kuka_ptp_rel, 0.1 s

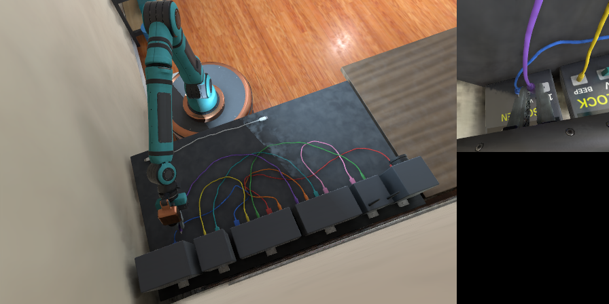R joints 1 8 109 39 18 -48, 865 34 64, 74 19 -65, -25 97 -1, 10. Camera 1003 342 1133, -38 -11 -92, -3 99 -11

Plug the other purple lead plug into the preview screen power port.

PTP_REL {A1 0.07, A2 0.71, A3 -0.68, A4 1.55, A5 1.08, A6 -2.39}
GRIP(0.0)
